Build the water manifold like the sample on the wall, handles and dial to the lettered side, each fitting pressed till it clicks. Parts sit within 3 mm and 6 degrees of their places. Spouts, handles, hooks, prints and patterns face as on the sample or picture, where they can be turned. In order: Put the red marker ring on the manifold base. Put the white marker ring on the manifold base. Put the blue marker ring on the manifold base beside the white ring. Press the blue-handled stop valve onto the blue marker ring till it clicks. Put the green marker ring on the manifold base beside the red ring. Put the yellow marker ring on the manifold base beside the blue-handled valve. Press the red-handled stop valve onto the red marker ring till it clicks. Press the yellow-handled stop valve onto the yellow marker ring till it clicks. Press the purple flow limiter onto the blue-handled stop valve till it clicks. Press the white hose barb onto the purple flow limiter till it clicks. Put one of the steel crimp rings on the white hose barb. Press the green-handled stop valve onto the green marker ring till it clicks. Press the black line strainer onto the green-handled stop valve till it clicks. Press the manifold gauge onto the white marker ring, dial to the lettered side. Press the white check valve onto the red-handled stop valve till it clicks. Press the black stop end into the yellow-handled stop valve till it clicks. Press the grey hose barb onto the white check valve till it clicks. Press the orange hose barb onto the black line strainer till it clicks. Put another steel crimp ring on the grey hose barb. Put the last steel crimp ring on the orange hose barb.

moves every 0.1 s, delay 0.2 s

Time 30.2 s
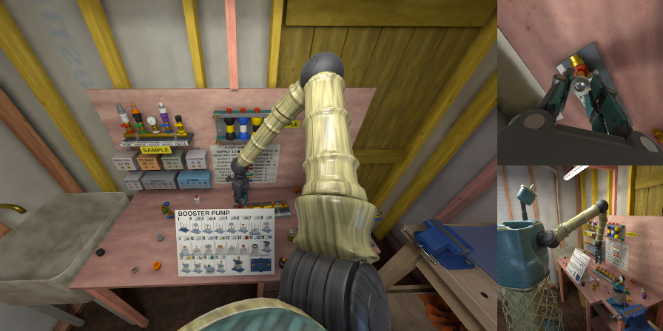C536 R491673412499600500565501576030e554517384 E451535

R541505507
R526505505
R514504503
R505501501500500499500
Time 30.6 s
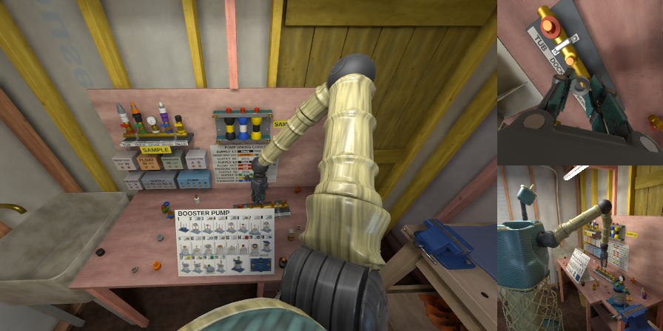C536 R512675415499600500565501576030e571518379 E451535

hold
hold
hold
R500503500
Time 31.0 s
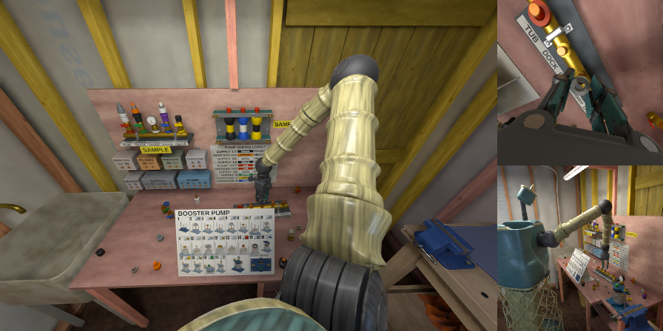C536 R517677416500600500565500576030e572519379 E451535

R501507500
R501508499e501509504
R501508499e502508503
R501507500e498507504
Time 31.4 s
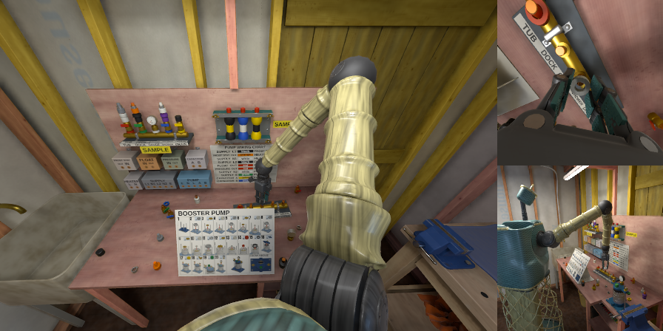C536 R517679416500600500565500576030e571520380 E451535

R500506500
R499507499
R499509499
R499510500
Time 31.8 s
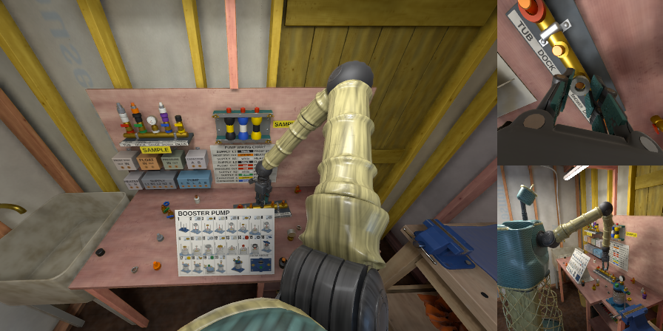C536 R518682416500600500565500576030e572522381 E451535

R500509500
R500507499
R500505499
hold
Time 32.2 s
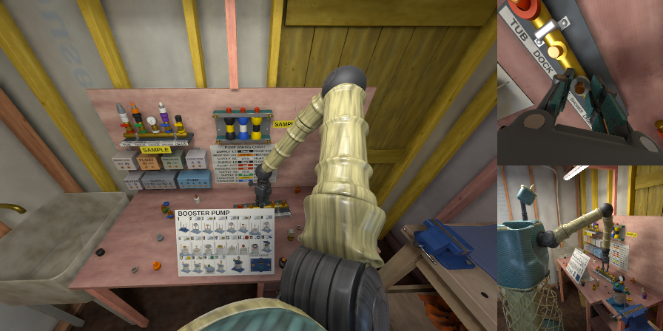C536 R518687416500600500565500576030e569525383 E451535

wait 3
R499500499
hold
R499501499
hold
hold
R500501499500500500525
hold
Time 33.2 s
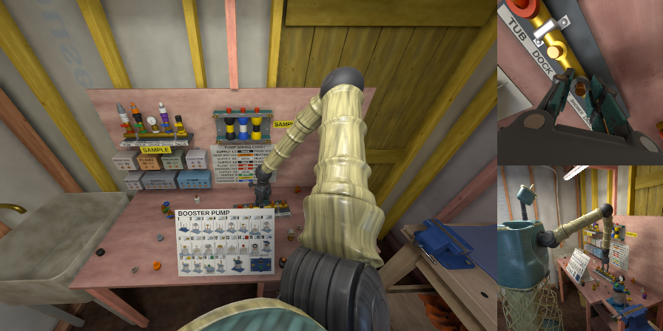C536 R517688416500600500565500576030e568526384 E451535

hold
hold
R499495499
R499489500e507495495
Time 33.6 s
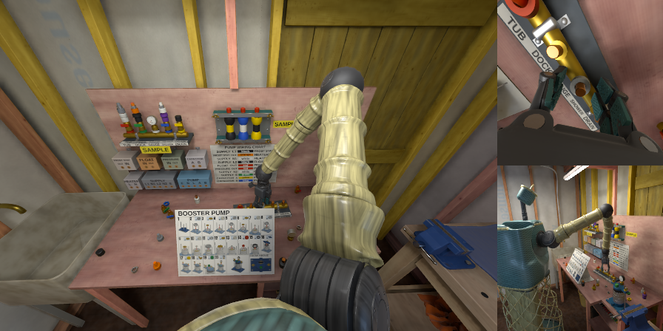C536 R518688416500600500565500576055e568526384 E451535

R495480500e508490492
R487470500e503483490
R471468502500502500500e490481494
R453474503501504500500e472486502
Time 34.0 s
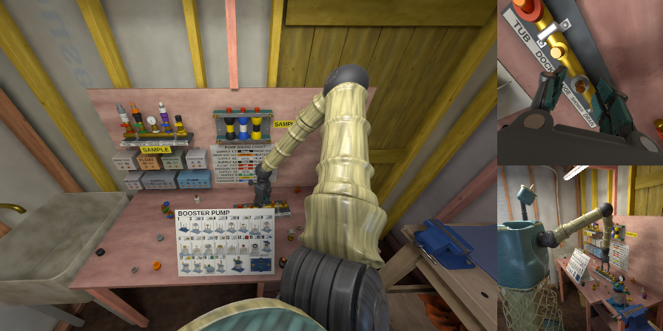C536 R516683416500600500565500576056e570523382 E451535

R442484504503506499500e457490507
R439491504503508500500e448494509
R439496504503509501500e443496508
R439499504504509501500e440497506
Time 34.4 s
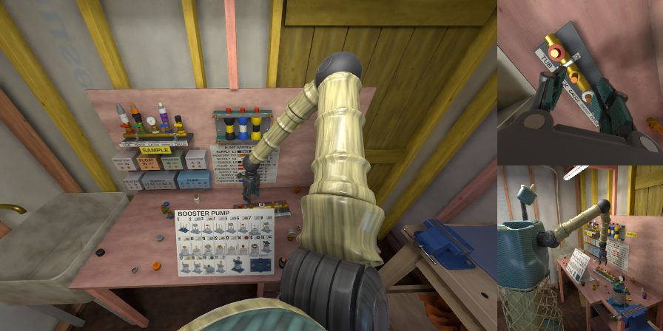C536 R498672417501600502569498572055e558517382 E451535

R439502505504509501500e439500503
R438503505504509501500e439502501
R438503505504509502500
R439504505504510502500
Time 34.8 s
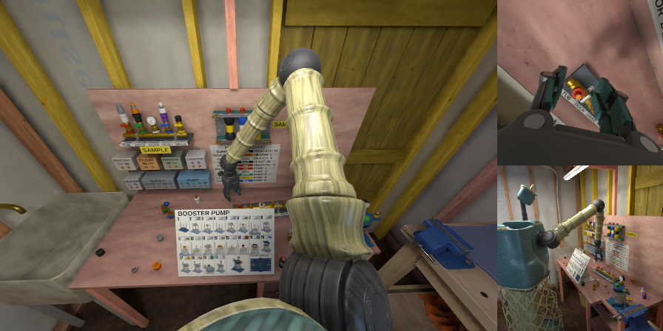C536 R471671419501600507578495562055e531515385 E451535

R439506505504510502500e443509495
R439507506504509502500e445512493
R439507506505509502500e445513491
R439508506505509502500
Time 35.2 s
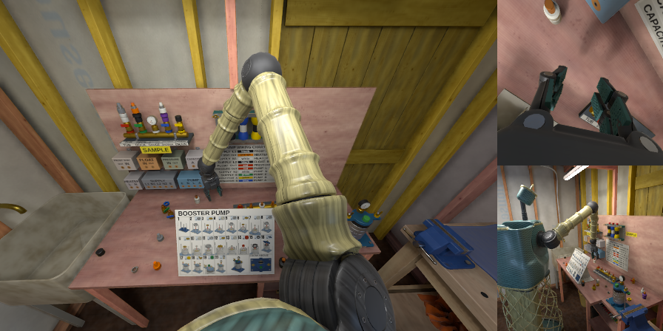C536 R444674422501599512587493549056e505518384 E451535

R439508506504509503500
R439509506504509503500
R440510507505509503500e452524486
R440511506505509503500e455527486
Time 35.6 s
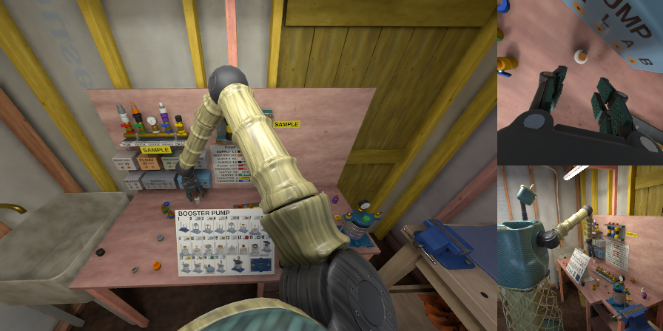C536 R420677423501599517592493538055e482526379 E451535

R440511507505509503500e457530486
R440512507505509503500
R444513507504509503500
R450513507504508503500
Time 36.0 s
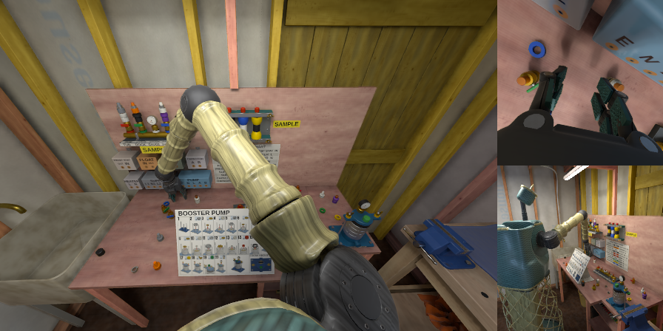C536 R390682426500597523597495522055e461538374 E451535

R462512507504507503500
R477509506503505502500
R490505504502502502500
R497501503
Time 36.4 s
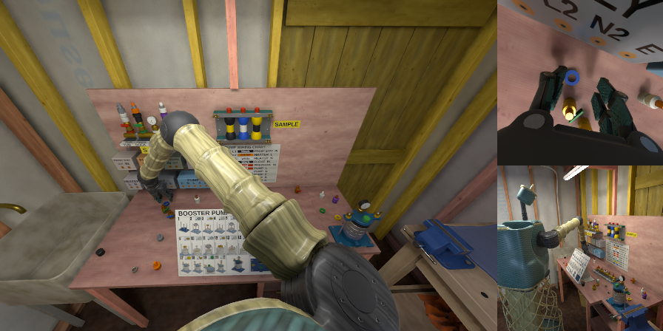C536 R368689428500596528599497510055e446554367 E451535

hold
R501499501501500500500
hold
hold
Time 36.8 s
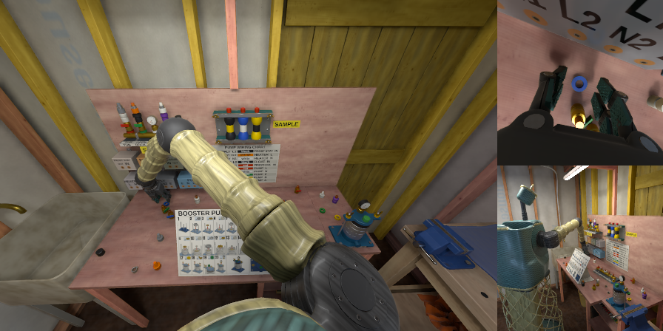C536 R365690429499596529600499508055e444557366 E451535

hold
hold
R500499501
hold
hold
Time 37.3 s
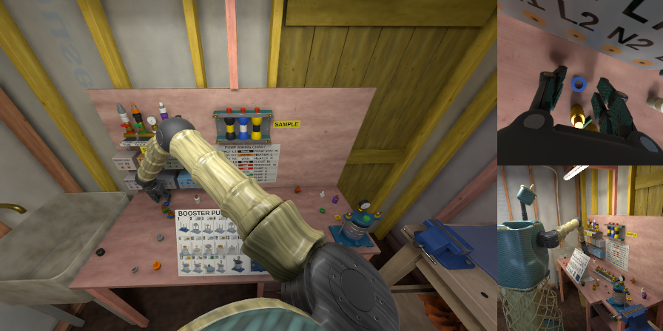C536 R365690429499595530600498508055e444556366 E451535

hold
R501505497490503500500
R501511496481505500500
R502518501485504501500
